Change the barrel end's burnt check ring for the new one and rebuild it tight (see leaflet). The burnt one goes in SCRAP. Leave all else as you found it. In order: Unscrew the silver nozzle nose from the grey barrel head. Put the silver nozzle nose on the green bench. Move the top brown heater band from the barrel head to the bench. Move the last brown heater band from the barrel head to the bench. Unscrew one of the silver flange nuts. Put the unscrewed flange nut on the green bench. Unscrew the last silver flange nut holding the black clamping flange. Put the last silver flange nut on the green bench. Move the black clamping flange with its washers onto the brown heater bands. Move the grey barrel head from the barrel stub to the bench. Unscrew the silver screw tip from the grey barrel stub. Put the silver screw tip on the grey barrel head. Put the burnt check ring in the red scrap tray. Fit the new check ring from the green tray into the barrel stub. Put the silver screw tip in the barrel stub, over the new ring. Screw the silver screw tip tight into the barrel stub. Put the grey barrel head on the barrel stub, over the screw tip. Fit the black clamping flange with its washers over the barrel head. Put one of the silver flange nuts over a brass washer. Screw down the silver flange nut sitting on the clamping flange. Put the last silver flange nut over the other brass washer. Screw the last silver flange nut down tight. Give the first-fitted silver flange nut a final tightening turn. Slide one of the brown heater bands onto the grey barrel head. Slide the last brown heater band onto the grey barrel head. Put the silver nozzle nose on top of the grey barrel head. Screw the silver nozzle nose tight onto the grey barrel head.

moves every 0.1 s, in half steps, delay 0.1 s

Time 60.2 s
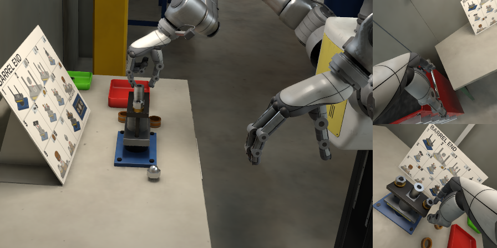C527 R481647596499600500402499482019t515528634i515579636m507547580r489544571e527569683 L549610449500600500599500514104t509510633i525388635m507387635r489387631e638619438

R460500476i501494499e484508470
R461500530e501510515
R481498566
R515498562
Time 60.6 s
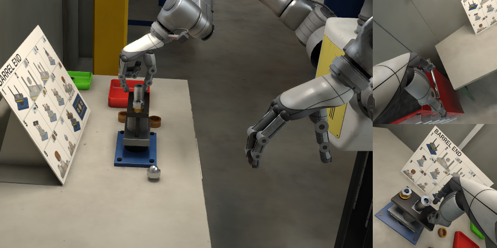C527 R475647594500600500402500482023t514521635i516574636m507547580r489544571e527570684 L549611448500600500599500514104t509510633i525388635m507387635r489387631e638619438

R540498529t501506499
R544498476
R523498440e481490445
R487498446t500499500i501498500e477496444
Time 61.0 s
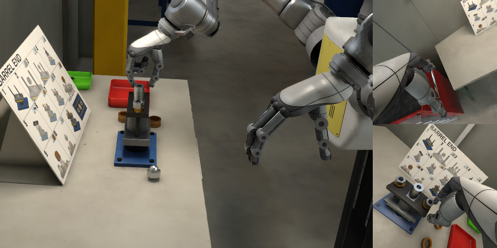C527 R481647597500600500402499482019t515528634i515579636m507547580r489544571e527569683 L549610449500600500599500514104t509510633i525388635m507387635r489387631e638619438

R460498476t500499500i501494499e484504468
R461498530e501510513
R481500566e515510549
R515498562e521504551
